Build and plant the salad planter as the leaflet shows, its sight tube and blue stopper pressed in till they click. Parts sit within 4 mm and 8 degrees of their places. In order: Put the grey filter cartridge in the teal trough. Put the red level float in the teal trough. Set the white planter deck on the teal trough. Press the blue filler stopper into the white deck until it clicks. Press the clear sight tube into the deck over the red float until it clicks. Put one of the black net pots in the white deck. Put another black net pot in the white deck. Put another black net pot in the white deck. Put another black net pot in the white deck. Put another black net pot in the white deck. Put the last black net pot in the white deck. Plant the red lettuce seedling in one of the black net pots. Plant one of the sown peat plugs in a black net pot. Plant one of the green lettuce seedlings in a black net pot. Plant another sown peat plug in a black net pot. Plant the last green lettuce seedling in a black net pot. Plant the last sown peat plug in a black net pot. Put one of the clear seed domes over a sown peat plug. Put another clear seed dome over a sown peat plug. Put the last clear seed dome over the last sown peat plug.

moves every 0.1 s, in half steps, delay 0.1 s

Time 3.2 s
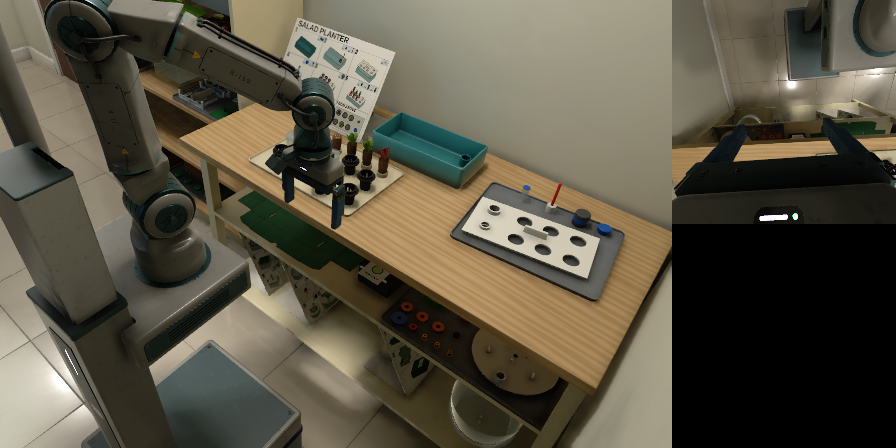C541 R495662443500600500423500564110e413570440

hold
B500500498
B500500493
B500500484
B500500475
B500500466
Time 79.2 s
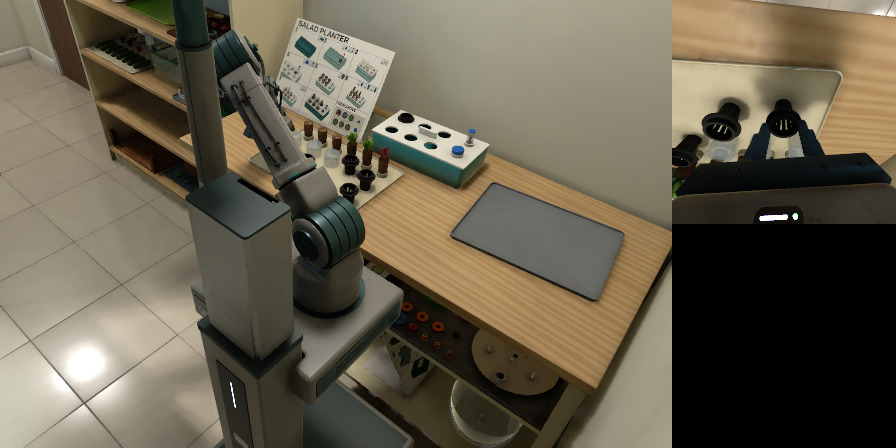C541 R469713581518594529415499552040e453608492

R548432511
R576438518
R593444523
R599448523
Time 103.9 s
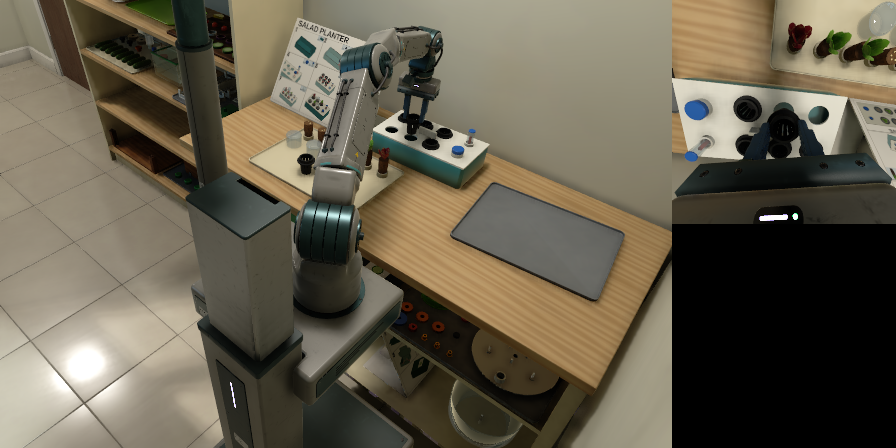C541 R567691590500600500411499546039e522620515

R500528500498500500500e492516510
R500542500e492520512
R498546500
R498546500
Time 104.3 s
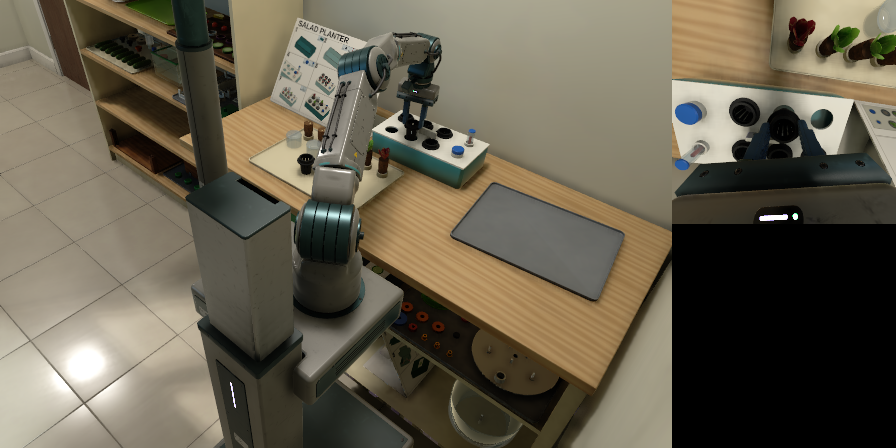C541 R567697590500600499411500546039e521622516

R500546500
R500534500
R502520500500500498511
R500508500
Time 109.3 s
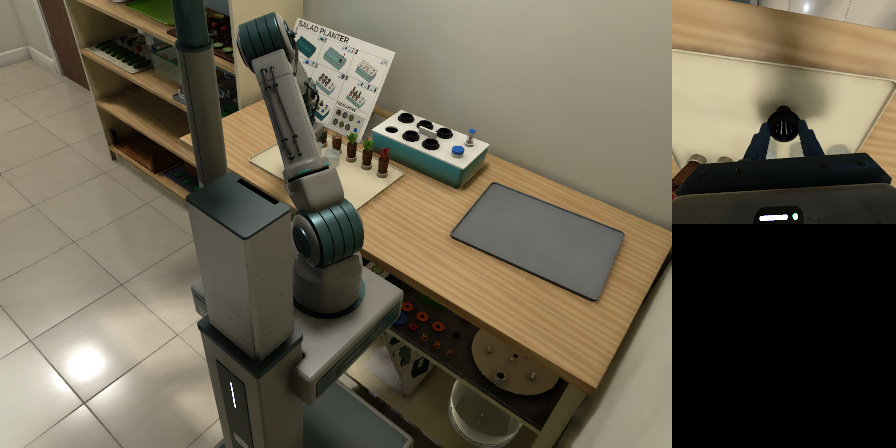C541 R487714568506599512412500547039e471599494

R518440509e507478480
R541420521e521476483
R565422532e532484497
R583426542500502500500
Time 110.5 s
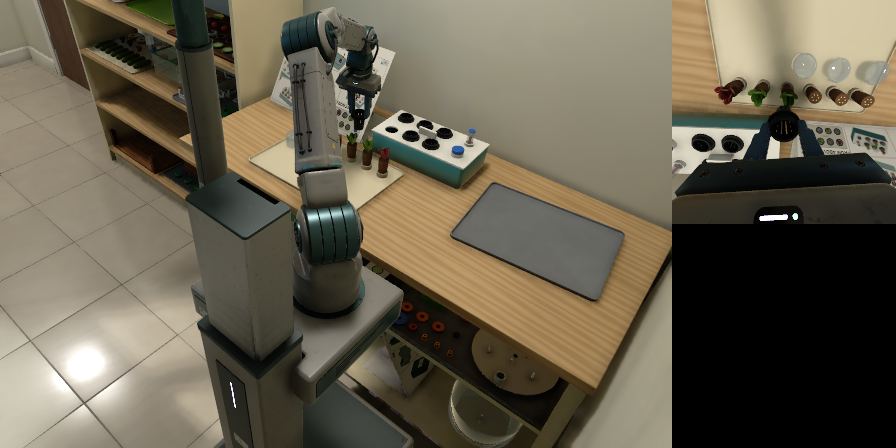C541 R529687589507599512414500551039e493602504

R603518551500502500500
R587516543
R563512532
R531506519
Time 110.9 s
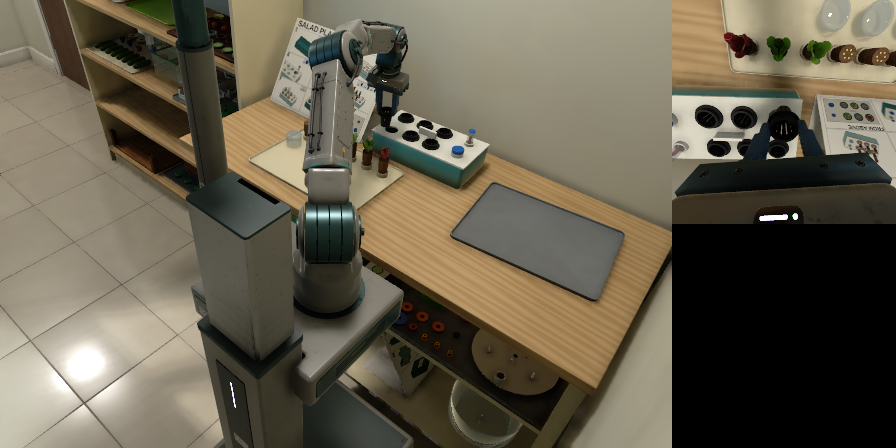C541 R549690598507599511415500552039e506615514

R512502506
hold
hold
hold
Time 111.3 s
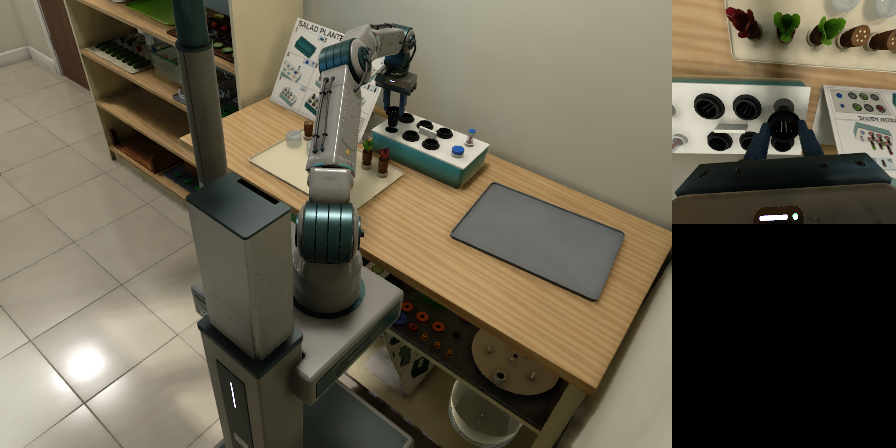C541 R553691601507599512415500552039e510618516

R500514500
R498528500
R498542500
R498544500
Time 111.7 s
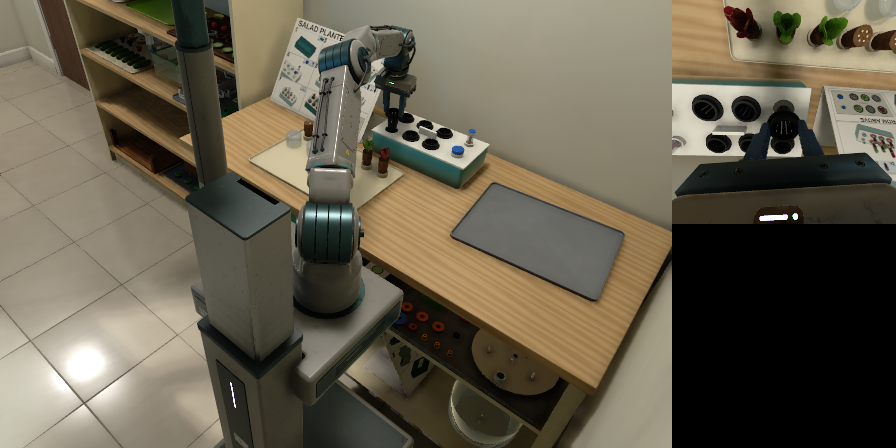C541 R553693601507599512415500552039e510619516

R500548500
R500546498
R500536498
R500520500500500500511
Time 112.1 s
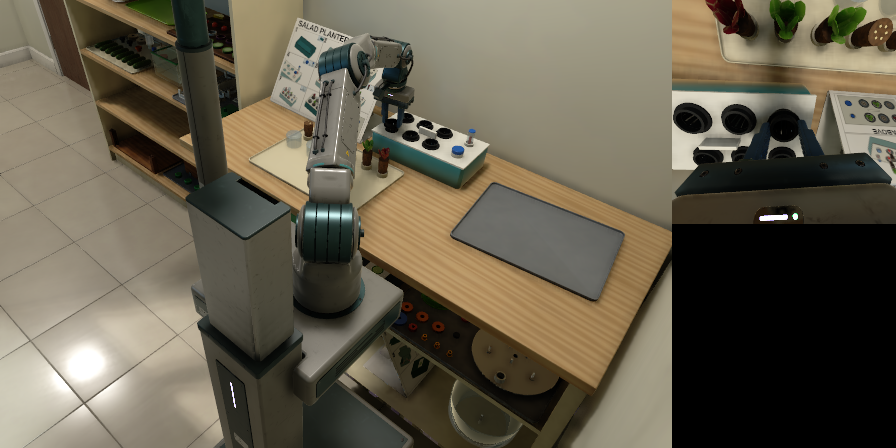C541 R553702601507599512415500552039e510622518

hold
hold
hold
hold
hold
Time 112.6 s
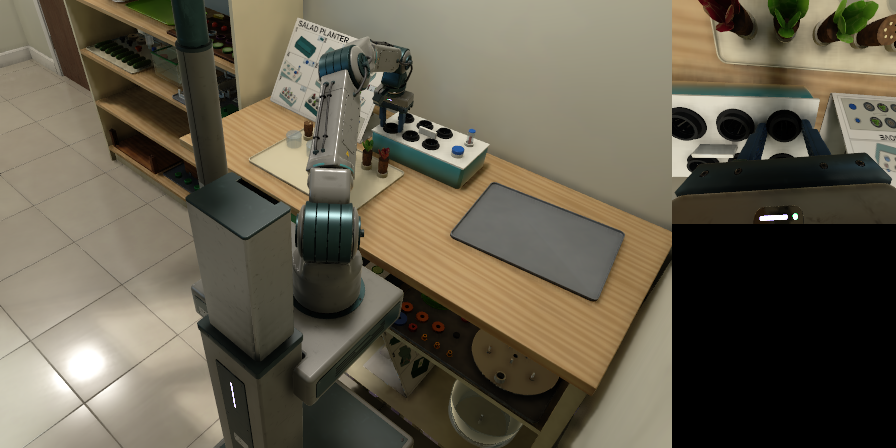C541 R553705601507599512415500552050e510623519

R500474494
R496450486502500498496
R491440458508494496500e465424459
R484454430514488494500
R481470409520482491500
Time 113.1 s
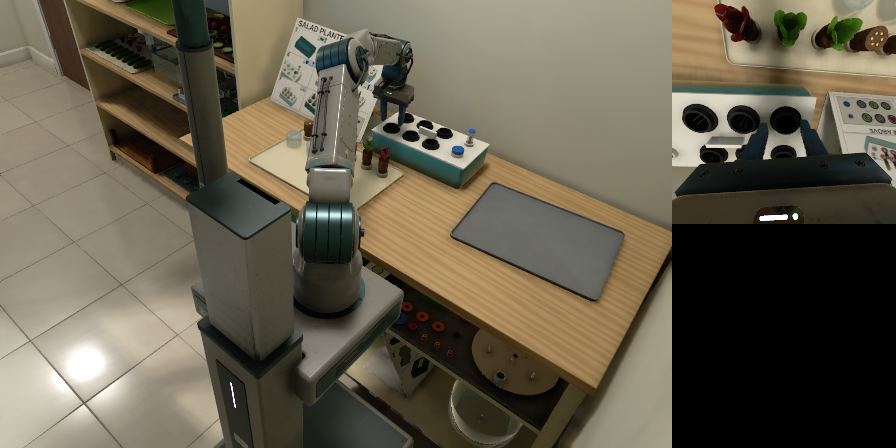C541 R552699599508599513415500552046e507616515

R477482401522478489500
R477496399522476489500
R477506403520478489500
R482514419516484492500
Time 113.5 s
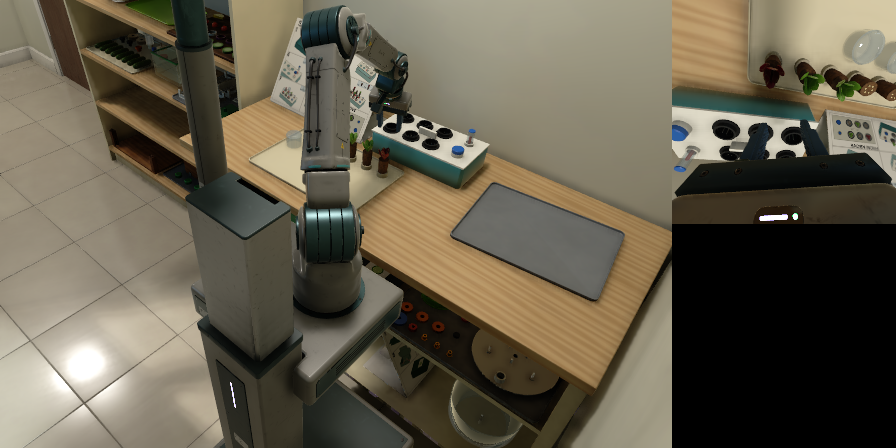C541 R548693579512595530408499538046e502593496

R486514440510490496500
R493510468504496498500
R498504488
hold
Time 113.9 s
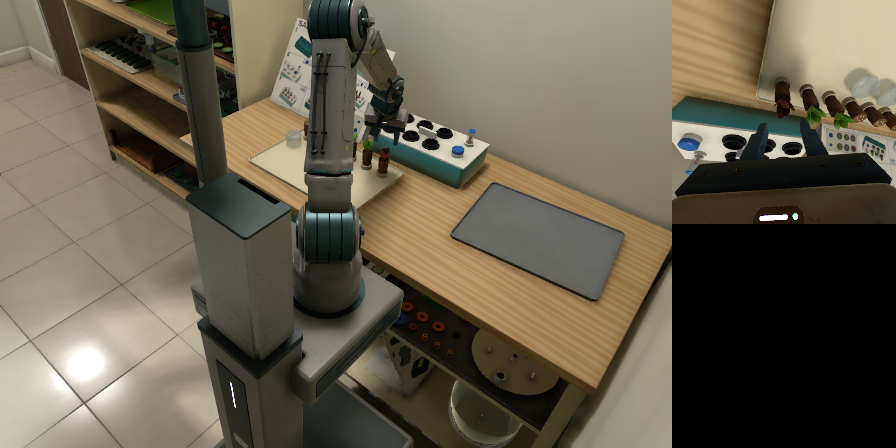C541 R545696566513591539405500530046e505585485

hold
hold
R498520498
R498540498
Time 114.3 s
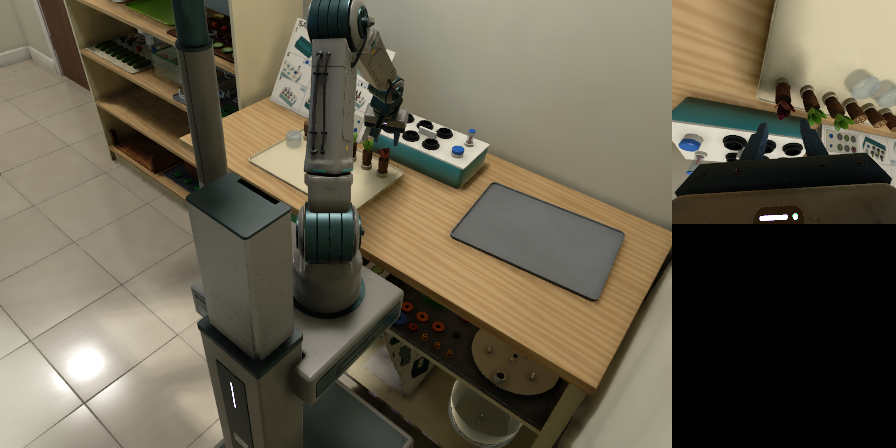C541 R545696566513591539405500530046e505585485

R500552498
R502548500
R500546500
R500544500
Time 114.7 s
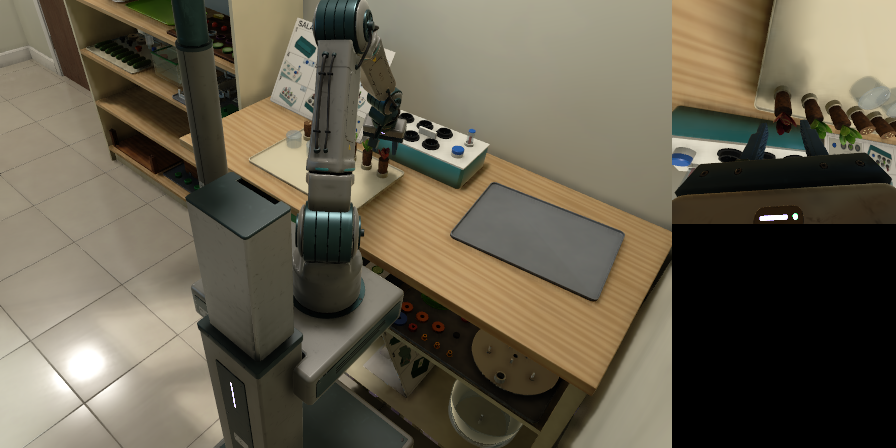C541 R545704566513591539405500531046e508588489

R500536500
R500526498
hold
R500504500
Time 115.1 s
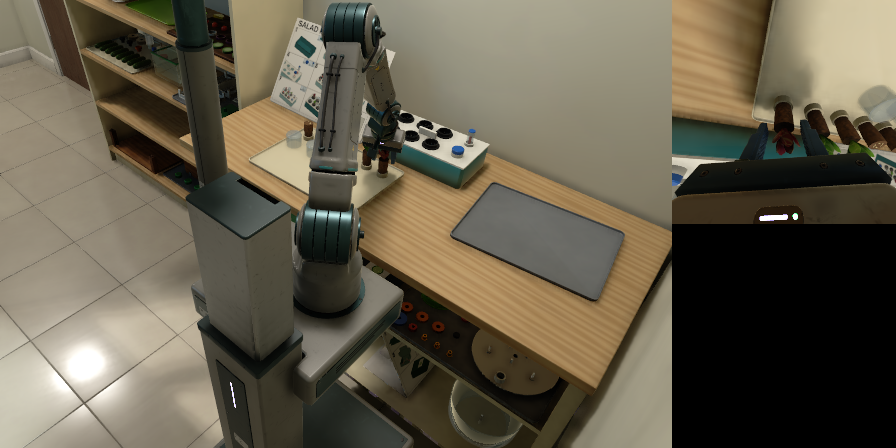C541 R545712566513591539405500531046e511591493

hold
R500500500500500500479
hold
hold
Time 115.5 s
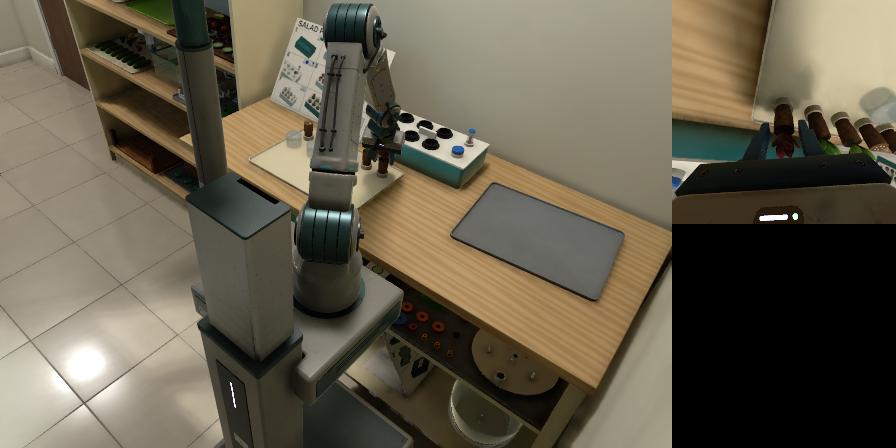C541 R545712566513591539405500530030e512591493

hold
hold
R500500500500500500494
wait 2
R502472502
R504442508
R511418530
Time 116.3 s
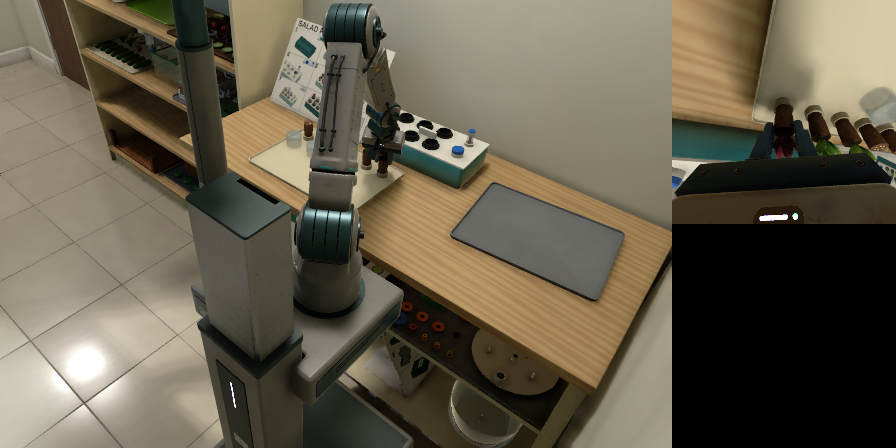C541 R545711566513591539405500531029e511591492

R520418553500498500500
R530422571e482510513
R534428579500498500500e491520526
R536442587500496500500e505534540
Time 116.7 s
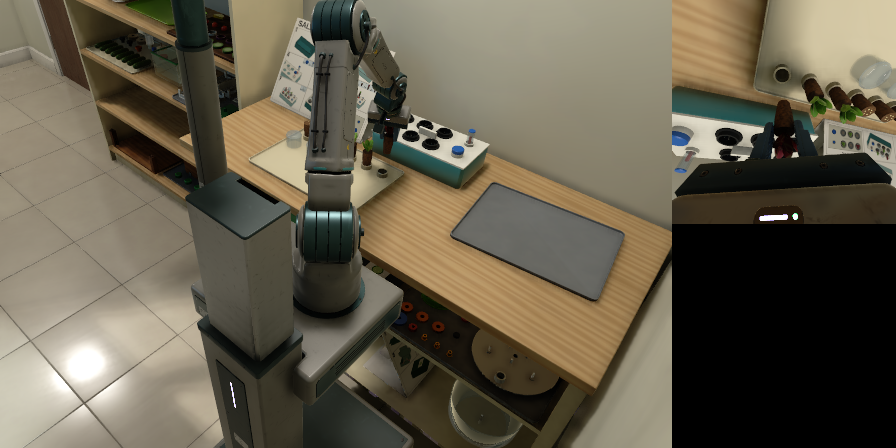C541 R548695575512591539404500530029e506589491

R541460595500496500500e518546553
R545480601502496500500e530562563
R543492603502496500500e536574567
R543500603502496500500e542586569
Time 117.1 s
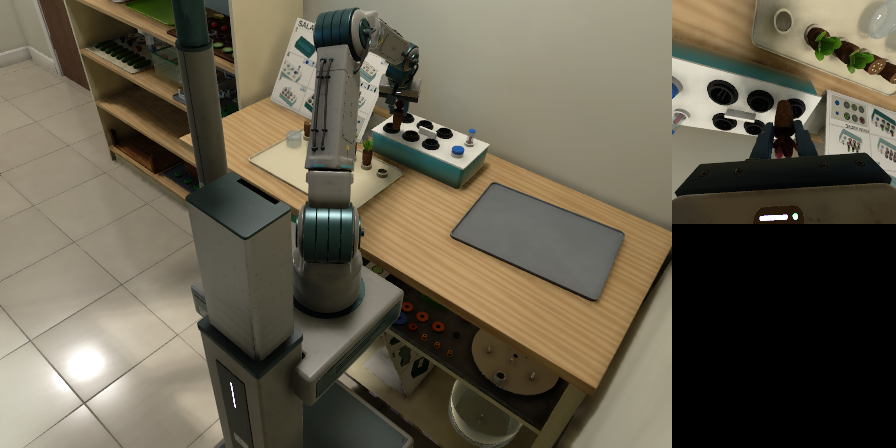C541 R556686594511592539404500527029e508598501

R541500601502496500500
R536500585
R526500563502498500500
R515498534
